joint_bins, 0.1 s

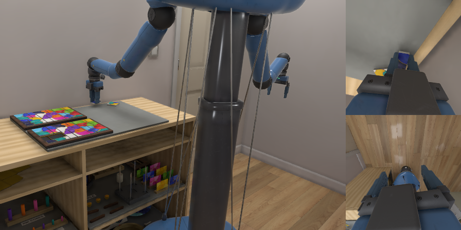R joints 52 30 84 0 -114 0, 404 -624 131, 0 0 -100, -78 -62 0, 94. L joints 28 39 54 0 -93 107, 590 484 46, 0 0 -100, 71 71 0, 28. Torso joints 727. Base. Camera -1180 497 532, 92 -26 -30, -25 -97 6

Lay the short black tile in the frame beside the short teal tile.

128 128 128 128 128 128 255 133 120 145 128 119 110 59 128 128 128 128
